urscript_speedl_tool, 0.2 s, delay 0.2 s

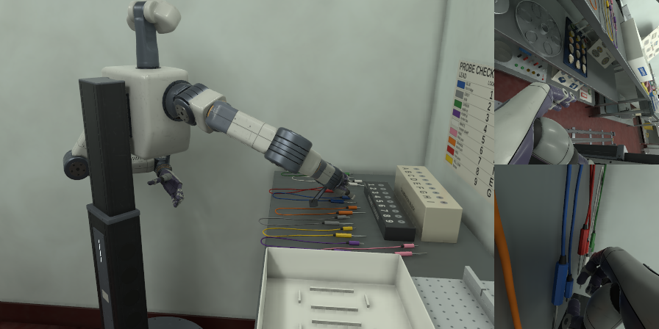R 370 574 1416, 78 58 25, -31 0 95, 12, tips 17 28 106, 17 66 108, 6 44 74, -10 40 66, -21 39 60. L -299 576 1449, -24 4 -97, -87 -46 20, 96, tips 15 12 123, 21 -106 124, 4 -106 125, -13 -107 122, -28 -104 102. Base. Camera 591, 0 31 95, 100 -1 0

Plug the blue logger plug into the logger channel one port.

speedl(in_tool([0.017, -0.002, 0.012, 0.00, 0.00, 0.00]), a=5) # right
rq_move(223) # right
set_thumb([0.000, 0.000, 0.000]) # right
set_index([0.000, 0.000, 0.000]) # right
set_middle([0.000, 0.000, 0.000]) # right
set_ring([0.000, 0.000, 0.000]) # right
set_little([0.000, 0.000, 0.000]) # right
speedl(in_tool([0.000, 0.000, 0.000, 0.00, 0.00, 0.00]), a=5) # left
rq_move(0) # left
set_thumb([0.000, 0.000, 0.000]) # left
set_index([0.000, 0.000, 0.000]) # left
set_middle([0.000, 0.000, 0.000]) # left
set_ring([0.000, 0.000, 0.000]) # left
set_little([0.000, 0.000, 0.000]) # left
set_base([0.000, 0.000, 0.00])
